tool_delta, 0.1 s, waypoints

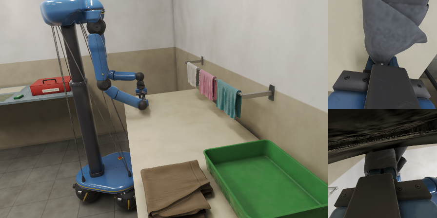R -225 649 1875, -10 22 97, -99 0 -10, 12. L -232 674 1944, 0 100 1, -99 0 -11, 24. Base. Camera 702, -3 36 93, 100 7 0

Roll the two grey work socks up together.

R501501496500500500501 L500500500501500500501 B500500500
